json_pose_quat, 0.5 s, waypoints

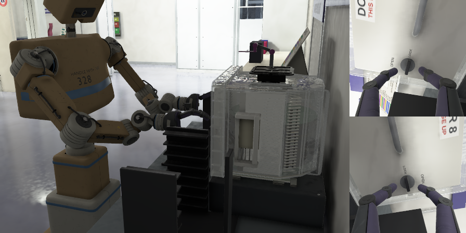R 616 -145 1077, 100 0 0, 0 -24 97, 46, tips 0 -32 146, 0 30 147. L 616 126 1075, 100 0 0, 0 -24 -97, 45, tips 0 32 146, 0 -30 146. Base. Camera 885 -1255 1455, -31 91 -29, 95 32 -2
{"right": {"position": [0.616, -0.145, 1.077], "rotation": [0.435, 0.557, 0.436, 0.557], "gripper": 0.046, "thumb": [0.000, -0.032, 0.146], "index": [0.000, 0.030, 0.147]}, "left": {"position": [0.616, 0.126, 1.075], "rotation": [0.437, -0.557, 0.435, -0.556], "gripper": 0.045, "thumb": [0.000, 0.032, 0.146], "index": [0.000, -0.030, 0.146]}, "base": [0.000, 0.000, 0.000]}

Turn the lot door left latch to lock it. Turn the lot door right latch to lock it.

{"right": {"position": [0.546, -0.145, 1.076], "rotation": [0.436, 0.557, 0.435, 0.557], "gripper": 0.050, "thumb": [0.000, -0.033, 0.146], "index": [0.000, 0.033, 0.146]}, "left": {"position": [0.546, 0.126, 1.076], "gripper": 0.049, "thumb": [0.000, 0.034, 0.146], "index": [0.000, -0.033, 0.146]}, "base": [0.000, -0.001, 0.000]}
